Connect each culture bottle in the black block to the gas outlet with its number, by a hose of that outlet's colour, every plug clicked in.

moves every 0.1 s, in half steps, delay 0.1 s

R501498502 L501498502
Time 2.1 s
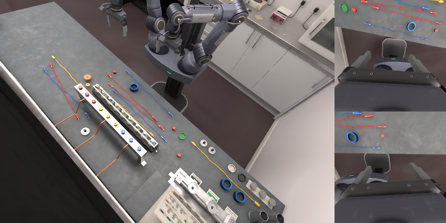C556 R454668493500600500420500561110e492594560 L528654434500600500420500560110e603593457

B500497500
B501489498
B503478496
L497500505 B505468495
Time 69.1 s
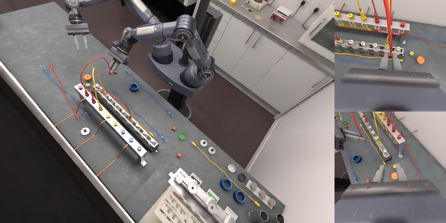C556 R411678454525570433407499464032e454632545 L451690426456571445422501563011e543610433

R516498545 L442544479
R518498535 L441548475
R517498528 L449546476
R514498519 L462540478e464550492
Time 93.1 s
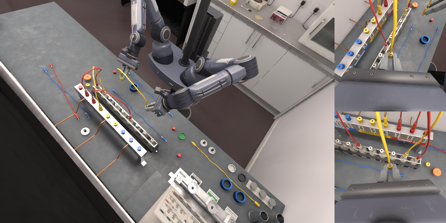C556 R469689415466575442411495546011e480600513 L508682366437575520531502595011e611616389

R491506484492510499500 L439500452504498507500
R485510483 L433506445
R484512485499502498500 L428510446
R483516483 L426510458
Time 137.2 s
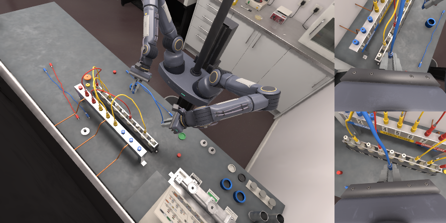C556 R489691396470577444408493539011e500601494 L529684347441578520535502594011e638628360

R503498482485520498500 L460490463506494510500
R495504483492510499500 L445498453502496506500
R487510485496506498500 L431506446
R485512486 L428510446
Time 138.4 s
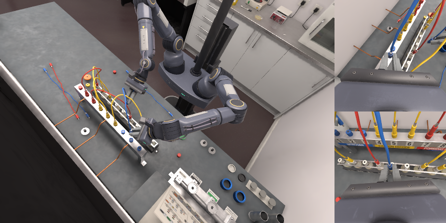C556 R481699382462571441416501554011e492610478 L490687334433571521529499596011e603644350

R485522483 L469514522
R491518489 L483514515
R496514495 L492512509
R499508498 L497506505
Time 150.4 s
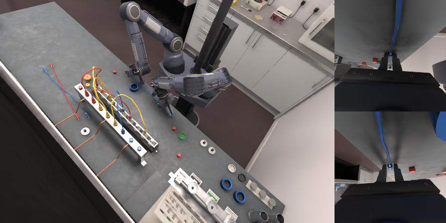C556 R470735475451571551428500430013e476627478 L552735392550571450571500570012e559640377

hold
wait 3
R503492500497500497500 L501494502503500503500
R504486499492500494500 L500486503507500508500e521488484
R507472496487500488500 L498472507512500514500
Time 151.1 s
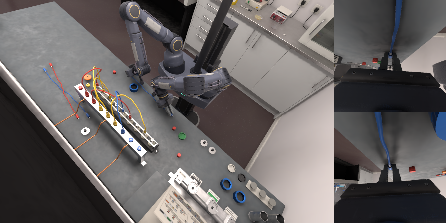C556 R470735475451571550428500430011e476626478 L552735392549571450571500570011e559639377

R511460491481502482500e535444576 L495460510520500520500
R517450485475502474500e554432594 L489450515525500526500
R521442481468500470500e573426601 L485442519531500529500
R524438479467500468500 L482438522533500532500
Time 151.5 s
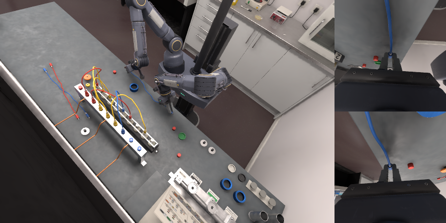C556 R472727473462583540428501431011e484614493 L550727394538583461571500570011e571631372

R526436475467502468500 L479436521535498533500
R526438463465506472500 L477438513532498533500
R528448454466510477500 L480446499528496532500
R532456437466518482500 L481454479525492531500e599486482
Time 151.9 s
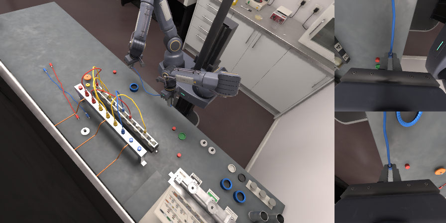C556 R477714467482597518427499432011e502602510 L545714398517597482571500570011e591621367

R533466423467528489500 L484462464519490528500e590494484
R532472413468534494500 L485466452518488527500e584498490
R534476409469538495500 L485466444515486526500e580498494
R534478409470540497500 L487470442515484526500
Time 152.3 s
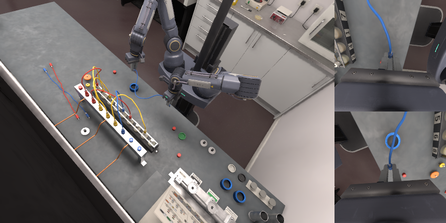C556 R483706451492600496415491448011e508599512 L541705391496600499566503575011e611618364

R533476407470540497500 L485470441515484526500
R531476408469540498500 L485468441514486525500
R531474406468540497500 L485466441514486525500
R530476410469540495500 L487468442515486526500
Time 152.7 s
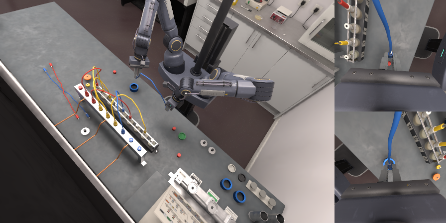C556 R491701429489596474403484482011e506599507 L537698377475596509555506583011e628620364

R528474408469540498500 L485468441515484526500e548530487
R530474410469538498500 L485468441514486525500
R530474410469540498500 L485466441514486525500
R528474411470540497500 L485466441515486526500
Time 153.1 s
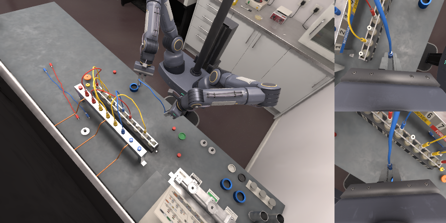C556 R496696411482590459402485510011e504599500 L534692365458589516545506589011e636625362

R527472410469540495500 L485464441515484526500
R527474412470540497500e502506429 L482466441516486524500
R526476421472538498500e503508428 L477470440514488522500
R524480434477528499500 L467480441510490518500
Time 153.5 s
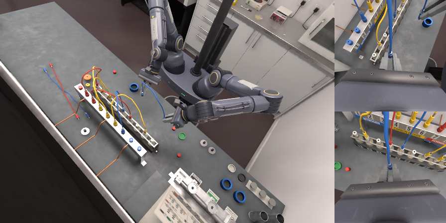C556 R502691392471580448409493540011e505600486 L531684352441578520535503594011e642633358

R522484443483520499500 L456488441506492513500
R521492457490512498500 L441498442
R522496467 L433506442500498503500e427540466
R519498473 L427508444
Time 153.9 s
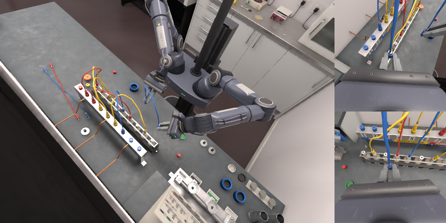C556 R507688379463574444416499554011e506602474 L522682339432571521530500595011e636640352

R517498477 L427510450
R518498481 L426512464
R514498488 L428516481
R509498492 L435518496
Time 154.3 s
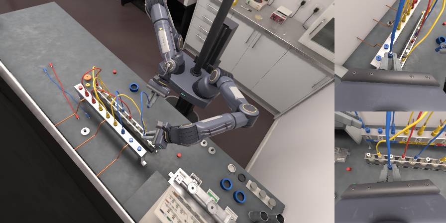C556 R511688373463574444416499554011e507603467 L504685327432570521530500595011e614649347

R505498496 L447518507
R504498499 L464518510
L478518511
L491512508
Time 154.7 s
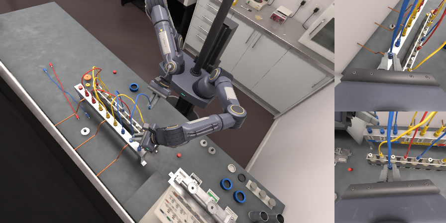C556 R512688372463574444416500554011e508604466 L494690328432571520529501596011e606651347

L497506505
L500502503
hold
hold
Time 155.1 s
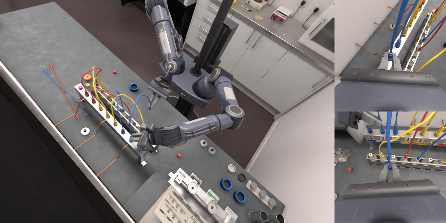C556 R512688372463574444416500554011e507604466 L493691328432570520529501596011e606652347

hold
hold
hold
L500498503
R500500506 L498498504
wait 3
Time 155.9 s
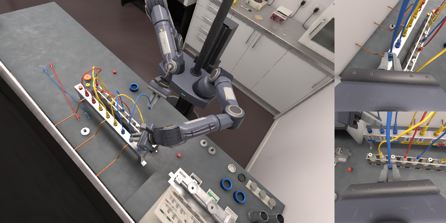C556 R512688372463574444416500554011e507603466 L493691328432570520529501596011e605652347

L501500504
L500504506
L500508506
L501512504
L503518503
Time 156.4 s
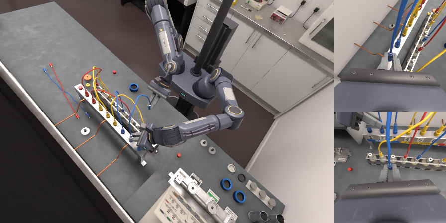C556 R512688372463574444416500554011e507603466 L493693329432570520529501596011e606653347

L503522500500500497500
L503530503500500494500
L504538502501500492500e489520496
L504544502
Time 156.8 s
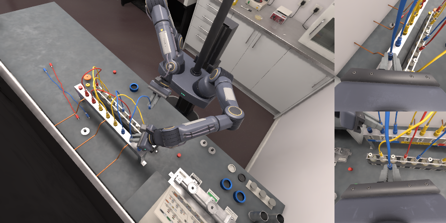C556 R513688372463574444416500554011e507603466 L493695329432570520529501596011e606654346

L504546502501500489500
L504544502
hold
hold
hold
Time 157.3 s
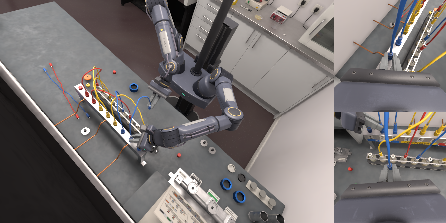C556 R512688372463574444416500554011e507604466 L493696329431570520529500596011e606655346

L504534502499500490500
L503522503499500493500
L501508504500502497500
L501496504500502500500
L500494506
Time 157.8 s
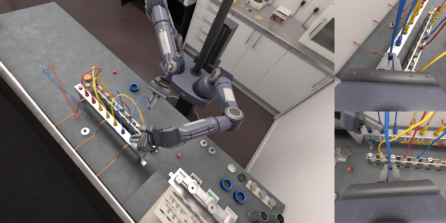C556 R512688372463574444416500554011e507604466 L493696329431570521529500596011e606655346

L500492506
hold
hold
R500498503
hold
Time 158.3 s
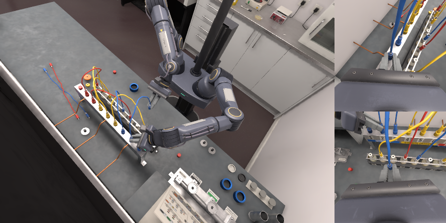C556 R512688372463574444416500554011e508604467 L493696329432570520529500596011e606654346

hold
hold
L501492504501500502521
hold
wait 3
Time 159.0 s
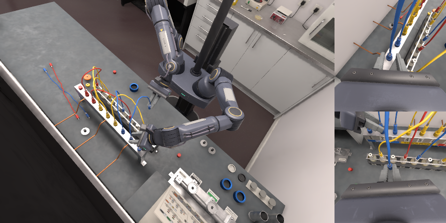C556 R512688372463574444416500554011e507603467 L493694329432570521529500596032e606654346

hold
L501498502
L506494500
L514486498
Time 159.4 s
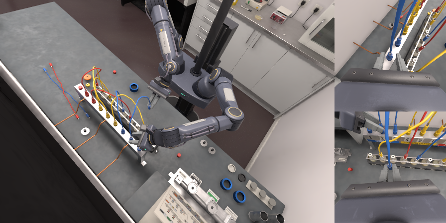C556 R512688372463574444416500554011e507604467 L493695329432570521529500596032e606654346

L524478494
L539468490
L554464482
R501498502 L567464476
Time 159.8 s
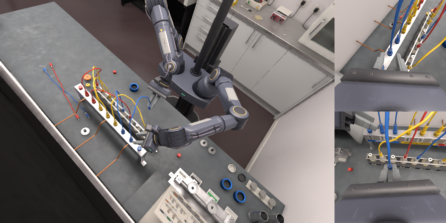C556 R512688372463574444416500554011e507604467 L501689326431570521529500596032e613651347

R504498499 L578464471
R510498494 L588468473e563490505
R519498486 L598474478e575492509
R530500476 L609480484e585492515
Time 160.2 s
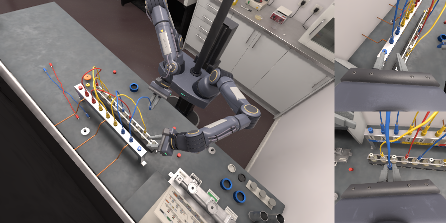C556 R514688370463574444416500554011e508604464 L520682320431570521529500596032e627648348

R539500468 L614484490e588490521
R542498463 L621486492e590492527
R544498462498500501500 L618488495e583494531
R537504460 L611490499e577496533
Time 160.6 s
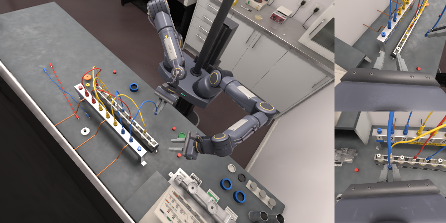C556 R522688363463574444416499554011e511606458 L542680318431570520529500596032e642646352

R527512455 L600492502e567496534
R512522450 L579492508e553496530
R496536445 L559496515e542496527
R484544439 L543496518e534496523
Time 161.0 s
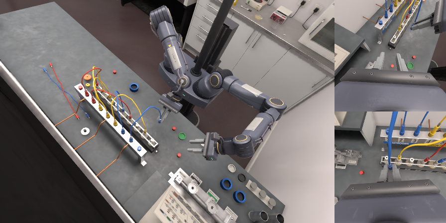C556 R526693350463574444416499555011e515613445 L563678319431570521529500596032e659644361

R478546442 L531498520
R479544449 L524498519
R481538461 L519498515
R486530475 L512498511
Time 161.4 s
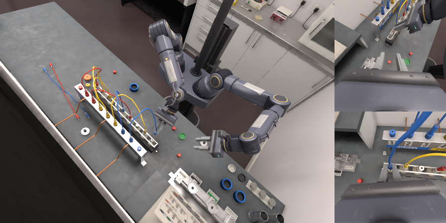C556 R523702340463574444416499554011e515621437 L568678321431570521529500596032e664643364

R491522487
R496512495
R497504500
hold
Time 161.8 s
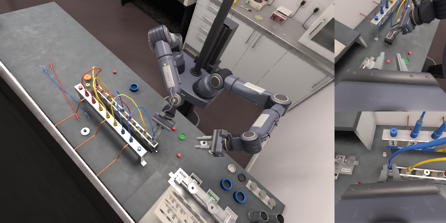C556 R521706337463574443416499554011e515625433 L569678322431570521529500596032e665643365

hold
hold
hold
hold
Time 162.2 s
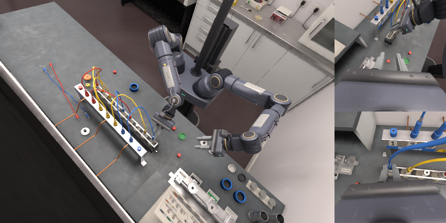C556 R521706337463574443416499554011e515625433 L569678322431570521529500596032e665643365

hold
R500500503497500500500
R500504503494500502500
R500508503
R500512503497500503500
R498518504
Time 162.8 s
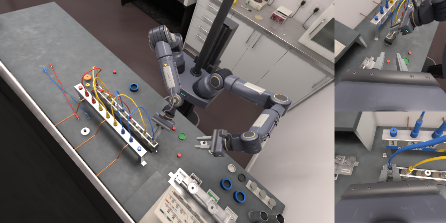C556 R521708337462572442416500554011e516625433 L569678322431570521529500596032e665643365

R498522504502500499500
R497532505506500498500
R497540505507500496500
R495548507509502498500
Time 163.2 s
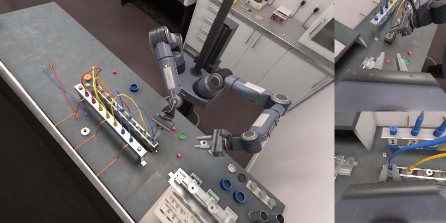C556 R521709337462571441416500554011e516626432 L569678322431570521529500596032e665643365

R495552507510502496500
R495552507
hold
R495544507
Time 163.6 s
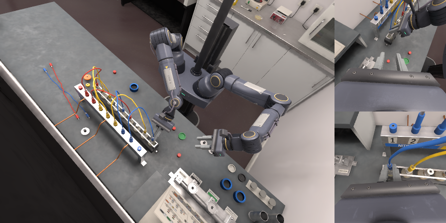C556 R521710337461571441417500555011e516627431 L569678322431570521529500596032e665643365

R495542507
R495534507507500496500e488520492
R497522505506500498500
R498508504503500497500
R500498503502498499500
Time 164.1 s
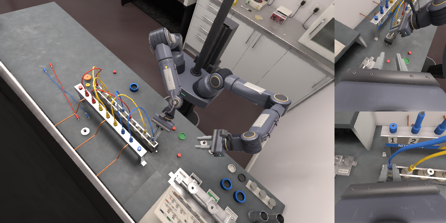C556 R521710337461570441416500555011e516627432 L569678322431570521529500596032e665643365

R500494503
R500494503500500500500
hold
hold
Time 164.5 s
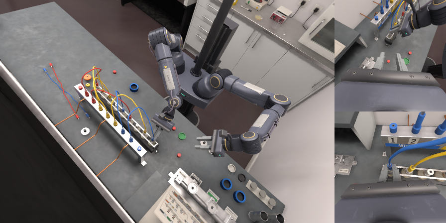C556 R521710337462571441416500554011e515627432 L569678322431570521529500596032e665643365

hold
R500494503498500501521
hold
hold
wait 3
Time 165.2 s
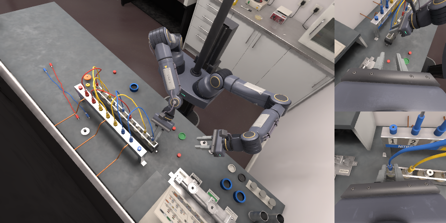C556 R520709336461570441416500555028e516626432 L569678322431570521529500596032e665643365

R502500506
R505494509
R508486515 L501498504
R514476522
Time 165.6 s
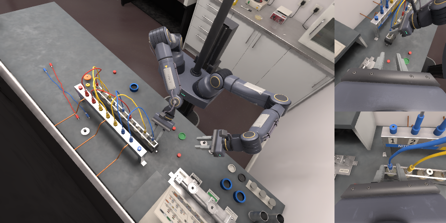C556 R521709337461570441416500554032e516625433 L569678322431570521529500596032e665643365

R523464533 L504498507
R534456545 L506498510
R547444557 L510498515499500498500
R558438563 L514498519
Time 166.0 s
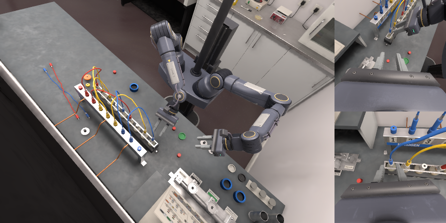C556 R526703343461570440416500554032e517619437 L570678323432570521529500596032e666643366

R562438565 L516498521
R557444559 L514498519
R544456547e511474528 L512498516
R529470533e505486517 L508498512
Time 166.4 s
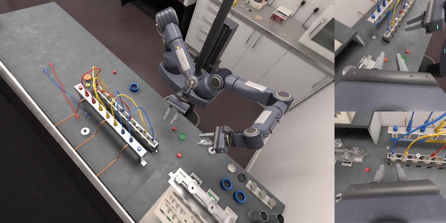C556 R538690356461570440416500554032e522609447 L573678326432570521529500596032e669641369

R517482520 L504498507
R508492509
hold
hold
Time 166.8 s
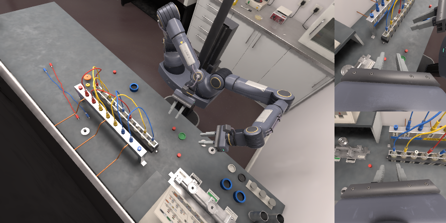C556 R543686360461570441416500555032e522607449 L574678328432570521529500596032e670641371

hold
B500498500
B500492500
B500482500
B500472500
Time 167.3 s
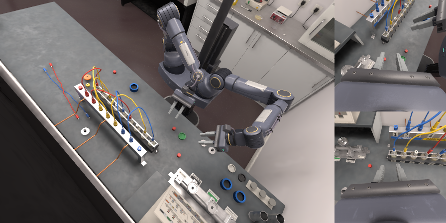C556 R542686361461571441416500554032e520607452 L573678329432570521529500596032e667641373

R495498507 B500464500
B500457500
B500449501
B500443501
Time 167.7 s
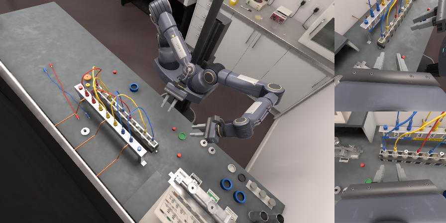C556 R531686371461571441416500555032e511607460 L562678338432570521529500596032e658641381

B500439500
B499434500
L501500502 B499430501
B500429501
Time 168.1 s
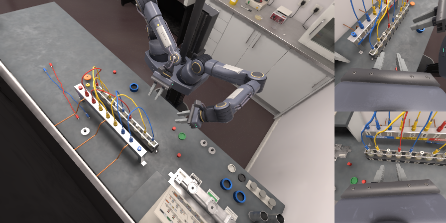C556 R512686389461571441416500554032e492607478 L544678356432570521529500596032e639641399

B500430500
B500432500
B500433501
B500437501
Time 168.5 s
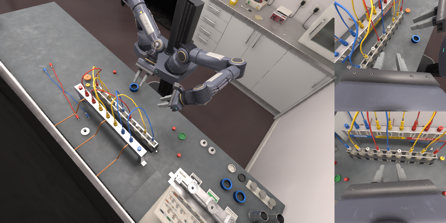C556 R490686409461571441416500554032e470607498 L522678376432570521529500596032e618641420

B500443500
B500447500
B500456500
B500464500
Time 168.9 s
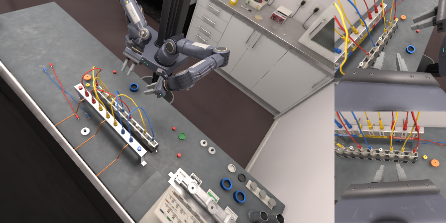C556 R472686426462570440416500554032e451607515 L503678394432570520529500596032e599641437

B500472500
B500481500
B500491500
hold
